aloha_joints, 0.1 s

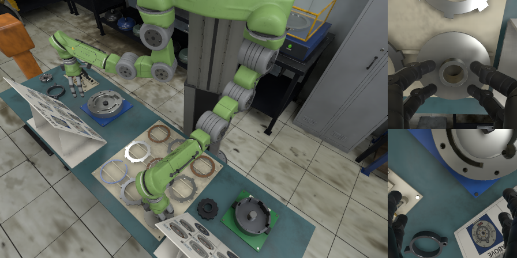R joints 81 -6 77 40 124 144 16, 155 -644 110, 0 0 -100, 89 45 0, 126, tips 18 -74 147, 18 74 147, -18 74 147, -18 -74 147. L joints -20 26 37 38 136 126 46, 594 6 50, 0 0 -100, 35 94 0, 43, tips 18 30 146, 18 -29 147, -18 -29 147, -18 29 147. Torso joints 775. Base. Camera 827 187 917, -60 -17 -78, -33 94 5
[-0.356, 0.456, 0.641, 0.661, 2.368, 2.193, 0.800, 0.34, 0.018, 0.030, 0.146, 0.018, -0.029, 0.147, -0.018, -0.029, 0.147, -0.018, 0.029, 0.147, 1.412, -0.110, 1.338, 0.707, 2.157, 2.506, 0.278, 1.00, 0.018, -0.074, 0.147, 0.018, 0.074, 0.147, -0.018, 0.074, 0.147, -0.018, -0.074, 0.147, 0.775, 0.000, 0.000, 0.000]

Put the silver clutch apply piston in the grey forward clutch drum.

[-0.354, 0.470, 0.589, 0.668, 2.406, 2.130, 0.838, 0.34, 0.018, 0.030, 0.146, 0.018, -0.030, 0.147, -0.018, -0.030, 0.147, -0.018, 0.030, 0.147, 1.413, -0.111, 1.340, 0.707, 2.157, 2.506, 0.276, 1.00, 0.018, -0.074, 0.147, 0.018, 0.074, 0.147, -0.018, 0.074, 0.147, -0.018, -0.074, 0.147, 0.775, 0.000, 0.000, 0.000]
